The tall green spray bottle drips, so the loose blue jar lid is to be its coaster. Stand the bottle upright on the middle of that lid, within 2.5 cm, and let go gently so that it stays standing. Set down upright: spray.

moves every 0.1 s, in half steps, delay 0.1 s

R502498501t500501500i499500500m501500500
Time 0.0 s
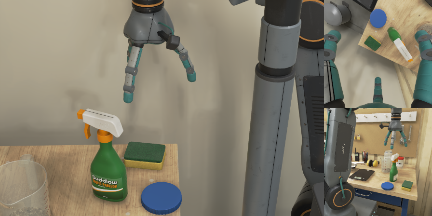C534 R488642481500600500400500500142t500418647i571541647m429541647e556589443

R500498500500494500500t500512500i490494500m510494500
R494500500500486500500
R484504497500476500500t500511499i491495499m509495499
R473508497500466500500t500507499i491495499m509495499
R464510494500458500500t500506500i490495500m510495500
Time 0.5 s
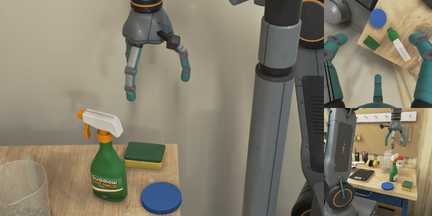C534 R486642481500600500400500490119t500432646i558534647m442534647e554589443

R460512495500454500500t500505500i490494500m510494500
R458514494499452502500t500506500i489494500m511494500
R458516494499452502500t500507500i490494500m510494500
R458516494499450502500t500508500i490494500m510494500
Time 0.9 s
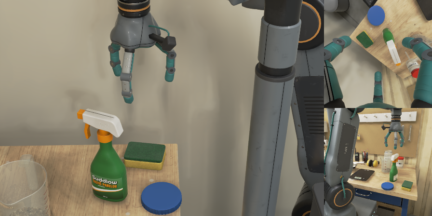C534 R479644480500600500406500465095t500440646i546527647m454527647e549591445

R460518495500452500500t500508500i490494500m510494500
R460520495500452500500t500508500i491495500m509495500
R461522495500452500500t500509500i496497500m504497500
R461522495500450500500t500510500i497498500m503498500
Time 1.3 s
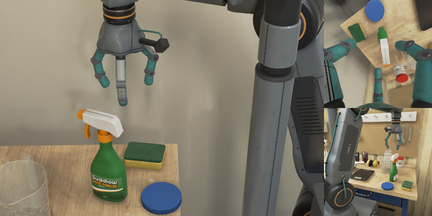C534 R473647479500600500417500445075t500448647i537521647m463521647e543592447

R463522496499452502500t500504500
R464524494499452502500t500508499i486492497m514492497
R466524495499452502500t500505500i499499500m501499500
R470522496500452500500
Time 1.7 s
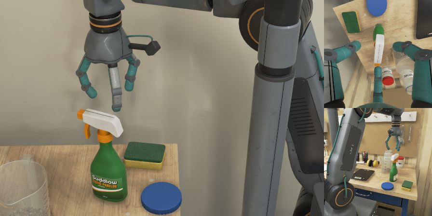C534 R467651478500600500434500425059t500457646i530517646m470517646e538594448

R476520496500452500500
R484516499500456500500
R490512499499462502500i501501500m499501500
R496506499499472502500
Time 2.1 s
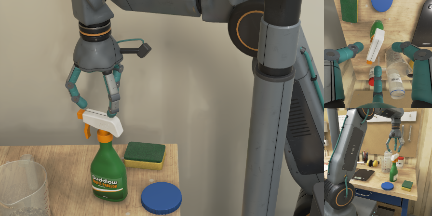C534 R462655478500600500458500409063t500460646i534519647m466519647e535596448

R498502499
hold
hold
hold
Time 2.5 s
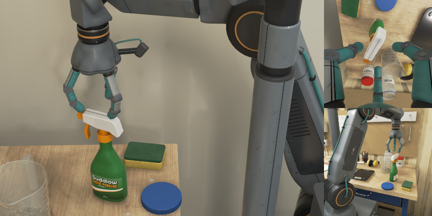C534 R462655478500600499464499407063t500460646i534520647m466520647e535596448

hold
hold
hold
R504496501
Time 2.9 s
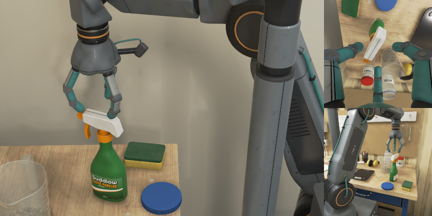C534 R462655478500600499464499407063t500460646i534520647m466520647e535596448

hold
hold
R504498499
hold
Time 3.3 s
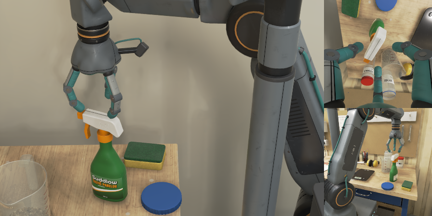C534 R462655478500600500464499407063t500460646i534520647m466520647e535596448

hold
hold
R502512501
R499526502
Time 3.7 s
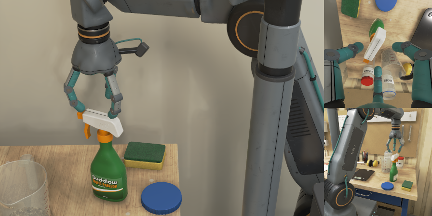C534 R462655478500600499464499407063t500460646i534520647m466520647e535596448

R499544502
R500554500
R502556501
R502548501
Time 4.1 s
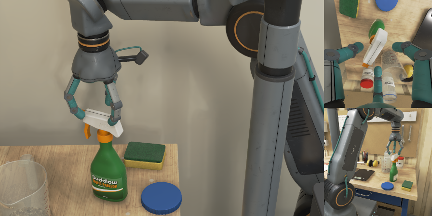C534 R462663478500600499464500407063t500460646i534520647m466520647e535596448

R502530501
hold
hold
R502500501t500506500i495497500m505497500
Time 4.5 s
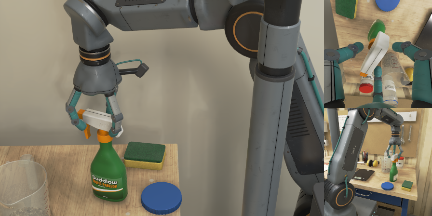C534 R462667478500600499464499407063t500460646i534520647m466520647e535596449

Rt500512500i490494500m510494500
Rt500512500i490494500m510494500
Rt500512500i489494500m511494500
Rt500512500i489494500m511494500
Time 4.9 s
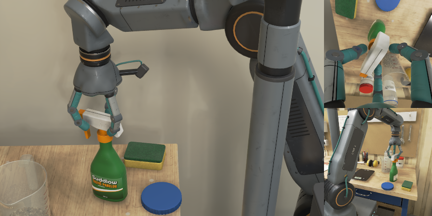C534 R462667478500600499464499407043t500471647i526515647m474515647e535596449

Rt500512500i489494500m511494500
Rt500498500i497498500m511493500
Rt500512494i487490492m513490492
Rt500524486i474482480m525483480
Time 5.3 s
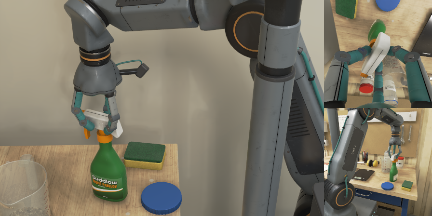C534 R462667478500600500464500407029t500475648i518512648m484511648e534596449

Rt500535479i467479472m530480472
Rt500533481m527480475
R503496499t500534480i479480481m521480480
R503496499500500500500t500533481i481479482m520479481
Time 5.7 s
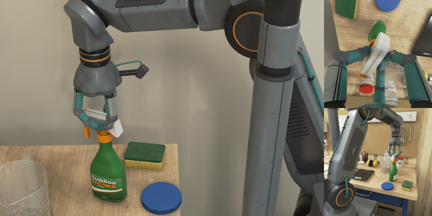C534 R462667478500600500464500407016t500477646i506510641m494510641e535596449

hold
hold
hold
R504486501i478480479m522480479
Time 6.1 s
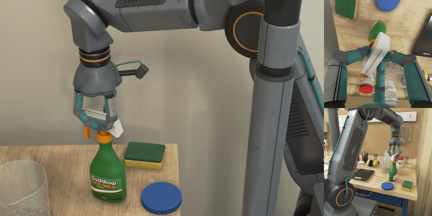C534 R462667478500600500464500407015t500477646i506510641m494510642e534596449

R509474499
R522454497
R543440491
R570436488
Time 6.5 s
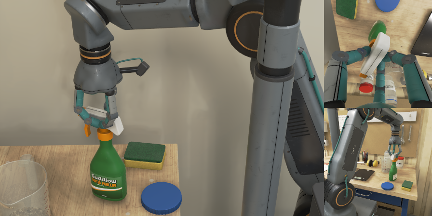C534 R464663477500600500464500407015t500477646i506510641m494510642e537595448

R592444483
R608462479
R613482477
R604502478
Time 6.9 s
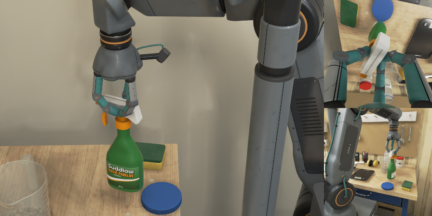C534 R479656474500600500464500407015t500477646i506510641m494510642e551590443

R589516481
R563522489
R540522494
hold
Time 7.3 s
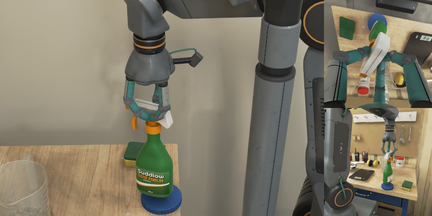C534 R490660472500600500464500407015t500477646i505510641m494510642e561588438

hold
hold
hold
hold
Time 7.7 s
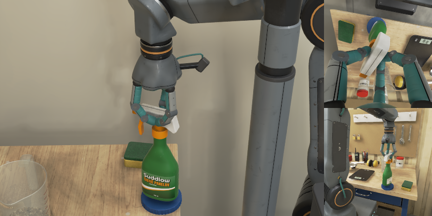C534 R491661472500600500464500407015t500477646i505510641m494510642e562588438

R501502503
R503506503503500499500
R503510505
R503512503
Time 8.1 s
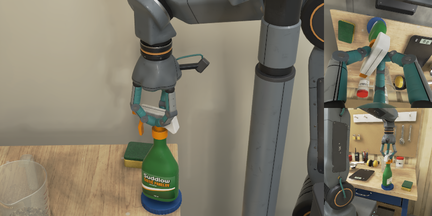C534 R491662472500600500464500407015t500477646i505510641m494510642e561588438

R501510503
R501508503
hold
hold
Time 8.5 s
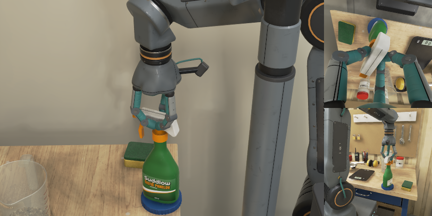C534 R491664473501600501464501407015t500477646i505510641m494510642e561588439

hold
R502502501t500526487i482486485m518486485
Rt500509497i494494496m506494496
R502500501t500499500i501500500m499500500
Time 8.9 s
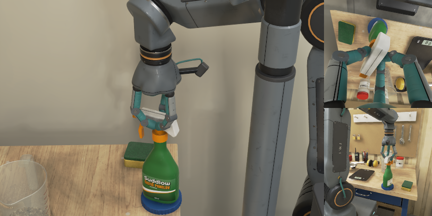C534 R491664473501600501464501407016t500477646i506511641m494511642e561588439

Rt500496500i503501500m497501500
Rt500495499i504502500m496502500
R502496501t500483499i522509503m477509503
R502484501t500472500i539516504m461516504
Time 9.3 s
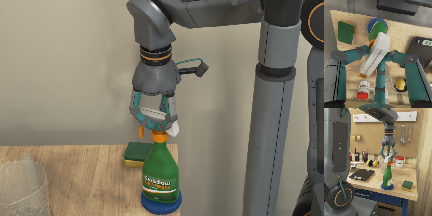C534 R491664473501600501464501407024t500472646i509513642m491513642e561588439

R502468501t500474501i536515504m464515504
R503442499t500485500i524509501m477510501
R502418501i510504500m490504500
R502404501
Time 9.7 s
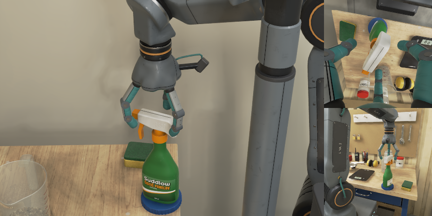C534 R491657473501600501464501407093t500445647i547527646m454528646e562588438

R502404501
R502420501
R503440499
R503462499
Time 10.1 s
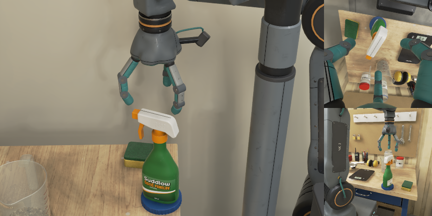C534 R491644473500600501464501407095t500444646i548528646m452528647e562588438

hold
R502492501
hold
hold
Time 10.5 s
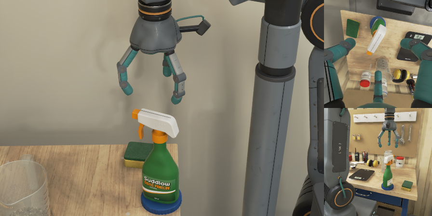C534 R491641472501600501464501407095t500444646i548528646m452528647e561588438

hold
hold
hold
hold
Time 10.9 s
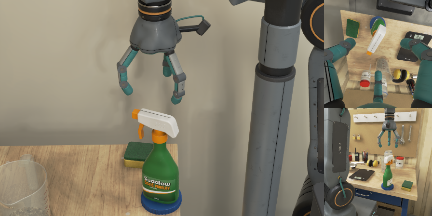C534 R491641472501600501464501407095t500444646i548528646m452528647e561588438

hold
hold
hold
hold
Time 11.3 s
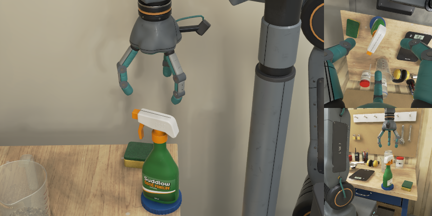C534 R491641472501600501464501407095t500444646i548528646m452528647e561588438

hold
hold
hold
hold
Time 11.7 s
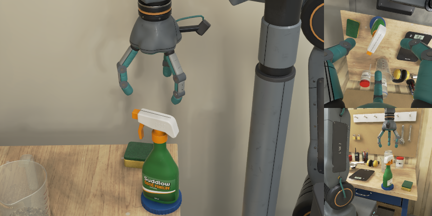C534 R491641472501600501464501407095t500444646i548528646m452528647e561588438

done
